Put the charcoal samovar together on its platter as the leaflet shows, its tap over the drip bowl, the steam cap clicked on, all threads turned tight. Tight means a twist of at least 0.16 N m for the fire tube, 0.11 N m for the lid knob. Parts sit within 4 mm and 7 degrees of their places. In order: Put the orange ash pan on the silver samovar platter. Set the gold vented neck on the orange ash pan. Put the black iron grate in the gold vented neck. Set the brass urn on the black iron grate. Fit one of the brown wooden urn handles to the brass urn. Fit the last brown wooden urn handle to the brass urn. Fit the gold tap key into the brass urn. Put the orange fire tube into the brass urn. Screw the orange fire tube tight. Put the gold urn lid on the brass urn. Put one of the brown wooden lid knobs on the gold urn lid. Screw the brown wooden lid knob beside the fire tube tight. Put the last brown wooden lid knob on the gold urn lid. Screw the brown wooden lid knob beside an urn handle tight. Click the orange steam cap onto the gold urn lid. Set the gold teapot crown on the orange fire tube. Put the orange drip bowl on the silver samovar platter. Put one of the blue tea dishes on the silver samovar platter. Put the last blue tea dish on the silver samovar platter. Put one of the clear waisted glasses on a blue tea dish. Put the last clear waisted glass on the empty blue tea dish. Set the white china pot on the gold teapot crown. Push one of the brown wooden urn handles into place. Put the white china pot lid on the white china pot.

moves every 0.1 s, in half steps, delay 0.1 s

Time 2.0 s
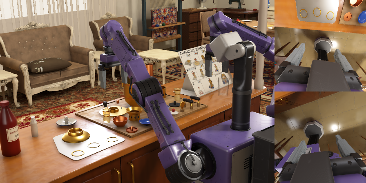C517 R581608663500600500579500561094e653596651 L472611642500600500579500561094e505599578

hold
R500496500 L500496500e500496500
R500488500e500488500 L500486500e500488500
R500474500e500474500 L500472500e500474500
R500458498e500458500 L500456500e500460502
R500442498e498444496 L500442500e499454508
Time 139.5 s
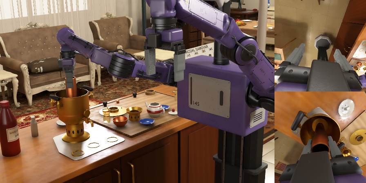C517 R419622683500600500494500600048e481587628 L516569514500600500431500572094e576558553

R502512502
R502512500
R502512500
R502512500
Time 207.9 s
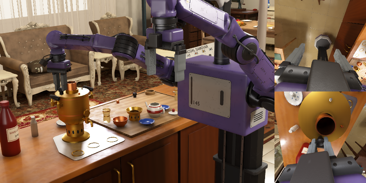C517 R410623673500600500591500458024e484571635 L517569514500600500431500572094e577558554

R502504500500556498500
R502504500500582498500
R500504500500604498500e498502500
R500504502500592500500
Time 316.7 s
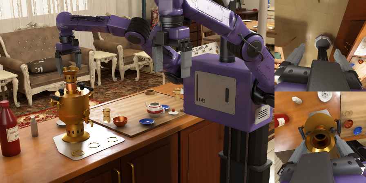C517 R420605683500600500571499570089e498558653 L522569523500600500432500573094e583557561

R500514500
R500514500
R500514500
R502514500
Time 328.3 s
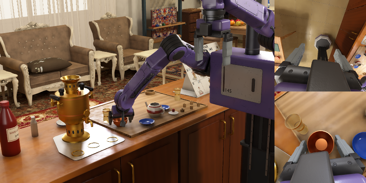C517 R471679715484574565597500524090e535577661 L556569553500600500432500573094e617558592

R500500500500500500497
hold
R500500500500500500497
hold
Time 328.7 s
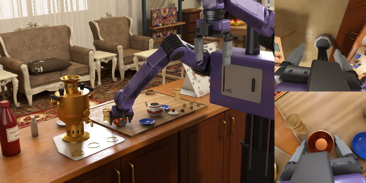C517 R471679715484574565597500524084e534577661 L556569553500600500432500573094e617558592

R502498500500500500497
hold
R500500500500500500497
R500500500
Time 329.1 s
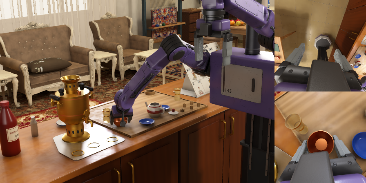C517 R471679715484574565597500524078e535577661 L556569553500600500432500573094e617558592

R500500500500500500497
hold
hold
R500500500500500500497
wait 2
R500484500
R500468500
R502450496500498500500
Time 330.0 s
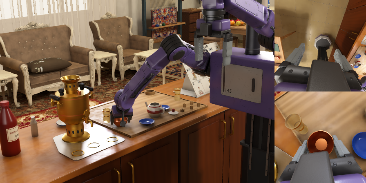C517 R471679715484574565597500524075e535577661 L556569553500600500432500573094e617558592

R505442488
R514450467500496500500e533458508
R518464450500496500500e533462506
R520480442500494500500e527468508
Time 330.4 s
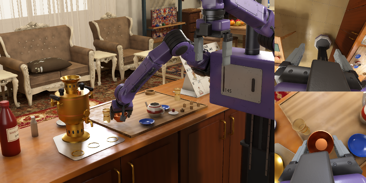C517 R472671713483574565597500525075e539572662 L556569553500600500432500573094e617558592

R518488446e519474509
R513494457500496500500e511480509
R510496469e505486508
R505498484500498500500e502492506
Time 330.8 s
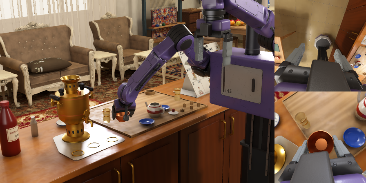C517 R474669705482574564596500527075e542567663 L556569553500600500432500573094e616558592

R503498492
hold
hold
hold
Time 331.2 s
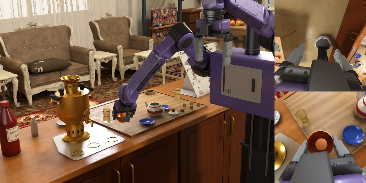C517 R475668703481574564596500528075e543566663 L556569553500600500432500573094e616558592

B501500500
B510500500
B525500500
B540500500
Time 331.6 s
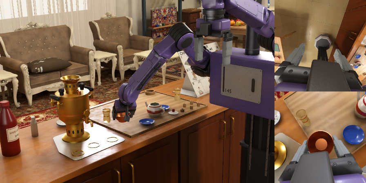C517 R474668702481574564596500528075e542566663 L555569553500600499432500573094e616558591

B546500500
B543500500
B531500500
hold
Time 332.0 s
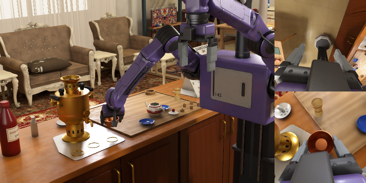C517 R460669688481574565596499528075e530566652 L540571539501600500432500573094e604558580

hold
hold
hold
hold
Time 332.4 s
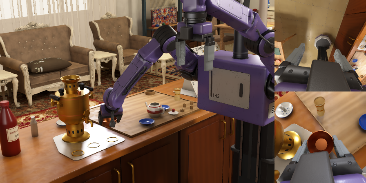C517 R461668689481574564596500528075e528565649 L541568540500600500432500573094e602557578

hold
hold
hold
hold
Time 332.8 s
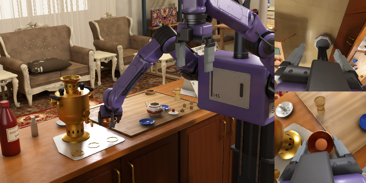C517 R459669687481574564596500528075e528566649 L539570538501600500432500573094e601558578

hold
hold
hold
hold
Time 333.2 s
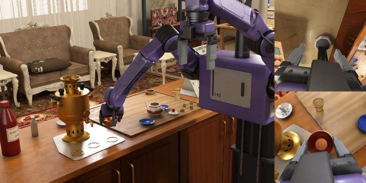C517 R460668689481574564596500528075e528566649 L542569540500600500432500573094e601558578

R494500480500498500500e496498504
R493498464500496500500e492498507
R485498435500494500500e492504501
R477500407500492500500e493516490
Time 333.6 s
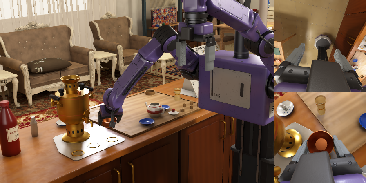C517 R459668686481574564596500529075e527566650 L541569539500600500432500573094e601558578

R469502384500490500500e489520491
R466504370500488500500e483526491
R464502366500488500500e479532490
R464502372500488500500
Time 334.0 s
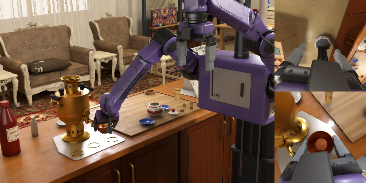C517 R455669668477574563594500534075e526568649 L541570539500600500432500573094e601558578

R463504388500488500500
R463510413500490500500
R463518461500492500500
R463524509
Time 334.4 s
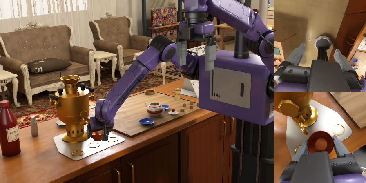C517 R449670651474574562592499539075e523575646 L541569539500600500432500573094e601558578

R467524543
R472522552
R481516546
R486510531
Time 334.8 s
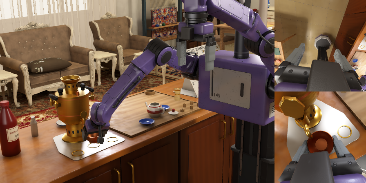C517 R444673656473574561591500541075e519579647 L541569539500600500432500573094e601558578

R493506519
hold
hold
hold
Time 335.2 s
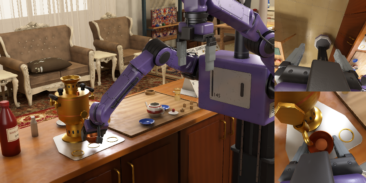C517 R443675659473574561591500541075e517579648 L541569539500600500432500573094e601558578

hold
hold
hold
hold
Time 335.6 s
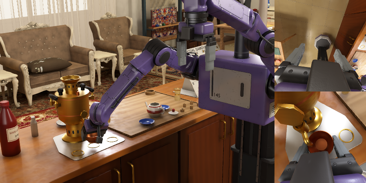C517 R443675659473574561591500541075e517579648 L541569539500600500432500573094e601558578

hold
R502510500
R502520502
R502526502
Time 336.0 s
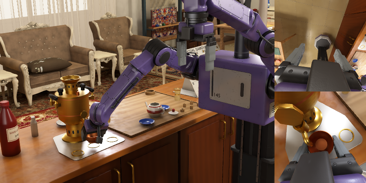C517 R443675659473574561591500541075e517579648 L541569539500600500432500573094e601558578

R500524502
R500520500
R500516500
R502512500
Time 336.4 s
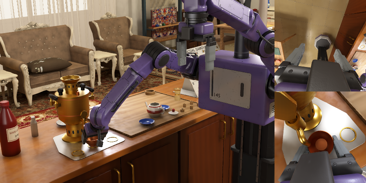C517 R443679660473574561591500541075e516582647 L541569539500600500432500573094e601558578

hold
hold
hold
hold
hold
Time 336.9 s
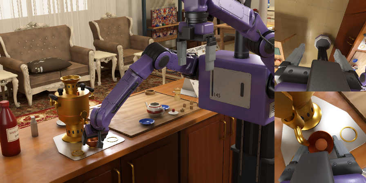C517 R443680660473574561591500541075e516583646 L541569539500600500432500573094e601558578

hold
R500502500500500500511
hold
R500500500
Re494496506
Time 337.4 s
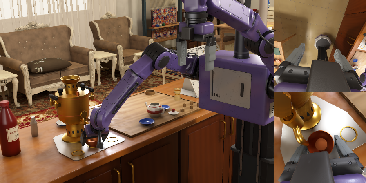C517 R443680660473574561591500541086e516583646 L541569539500600500432500573094e601558578

R504490494
R509478483
R516460469
R521444454
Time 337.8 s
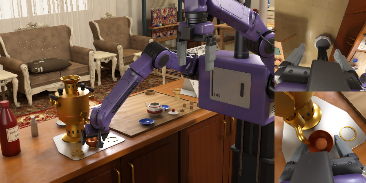C517 R443679658473574561591500541086e516582647 L541569539500600500432500573094e601558578

R530436450498498498500
R541436457494498496500
R558448477485496493508
R577466508477492490500
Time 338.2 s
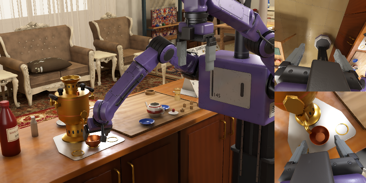C517 R448669651473575560591500542086e521576646 L541570539500600500432500573094e601558578

R595484537471490484500e545396559
R609496558464488481500e540390583
R610502572460486477500e526392606
R603506582458486475500e514402627
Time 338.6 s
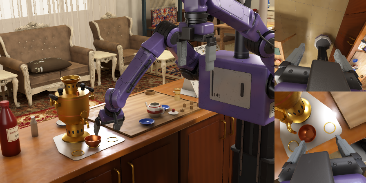C517 R462666656476585546589500547094e528561653 L541569539500600500432500573094e601558578

R587510594458484475500e493418649
R570514607458484473500e475436670
R551518614460484473500e462458687
R535520620462486473500
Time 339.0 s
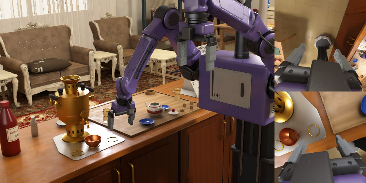C517 R475667671484596524584500554094e529548674 L541569539500600500432500573094e601559578

R525520610466488475500
R517518595472490480500
R513514569479492484500e490514611
R510510547487494489500e497510564
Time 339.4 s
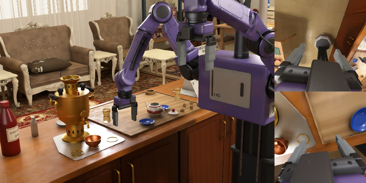C517 R479670688496600505580500560094e523546703 L541569540500600500432500573094e601558578

R506504528e500506530
R503502514498498496500e501502512
Re500500502
hold
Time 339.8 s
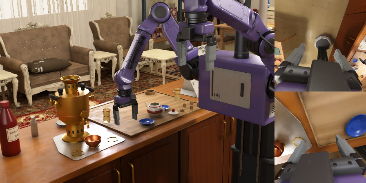C517 R480671692500600500579500561094e523547712 L541569539500600500432500573094e601559578

R500500502500500500500
hold
B499500500
B491500500
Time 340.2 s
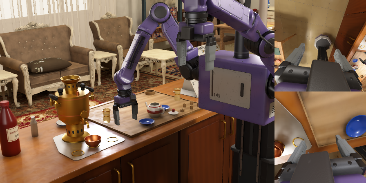C517 R480671693500600500579500562094e523547712 L541569539500600500432500573094e601559578

B476500501
B459500502
B447500502
B442500502
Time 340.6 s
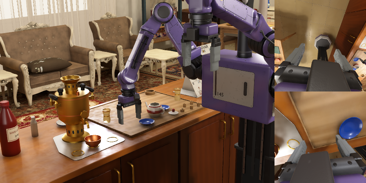C517 R486672698501600501579499562094e529547717 L547571545501600500432500573094e607559583

B443500502
B450500502
B464500502
B482500501
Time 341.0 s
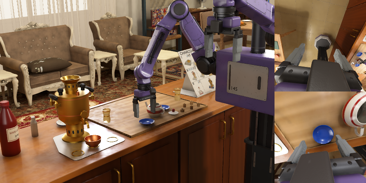C517 R504671714500600500578500562094e545547732 L566569562500600499431500573094e624559598

hold
hold
hold
hold
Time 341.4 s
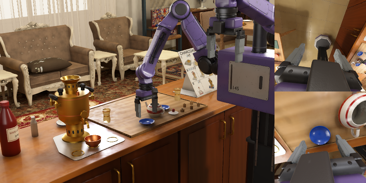C517 R504671715500600500578500562094e548547735 L567570562500600500431500572094e627559602

hold
hold
hold
hold
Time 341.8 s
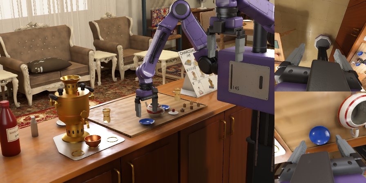C517 R505671716500600500578500562094e548547735 L568569563500600500431500572094e627559601

R498520496e485506485
R498538498e470514470
R500556500
R498560500
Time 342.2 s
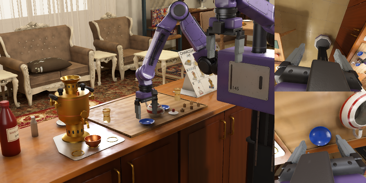C517 R505674715500600500578499562094e546548733 L567569562500600500431500572094e627559601

R498552498
R498540498
hold
hold
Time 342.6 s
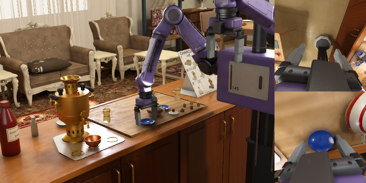C517 R504682715501600500578499562094e539552729 L567569562500600500431500572094e627559601

hold
R500500500500500500497
hold
R500500500500500500497
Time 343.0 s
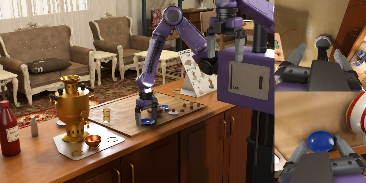C517 R504683715500600500578500562091e538553729 L567569562500600500431500572094e627559601

hold
R502500500500500500497
hold
R500500500500500500497
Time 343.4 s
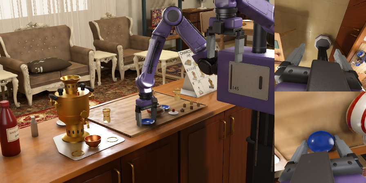C517 R504683715500600500578500562085e538553729 L567569562500600500431500572094e627559601

hold
R500500500500500500497
R500500500
R500500500500500500497
